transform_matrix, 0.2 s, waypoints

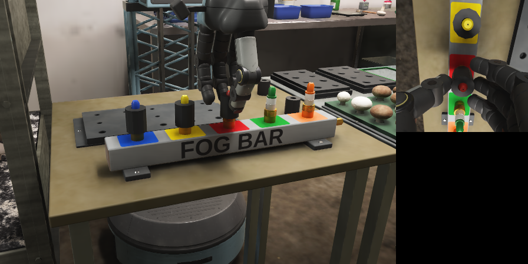R 823 -83 110, -2 -1 -100, -100 -7 2, 28, tips 0 -26 176, 30 19 177, 0 26 179, -30 20 177. Camera 1384 -299 293, -89 25 -39, 27 96 0
matrix: 0.072 -0.997 -0.022 0.823 -0.997 -0.072 -0.008 -0.083 0.006 0.022 -1.000 0.110; gripper: 0.028; thumb: 0.000 -0.026 0.176; index: 0.030 0.019 0.177; middle: 0.000 0.026 0.179; ring: -0.030 0.020 0.177

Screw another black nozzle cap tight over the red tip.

matrix: -0.326 -0.945 -0.023 0.822 -0.945 0.326 0.007 -0.083 0.001 0.024 -1.000 0.111; gripper: 0.013; thumb: 0.000 -0.017 0.174; index: 0.030 0.018 0.177; middle: 0.000 0.017 0.177; ring: -0.030 0.019 0.177
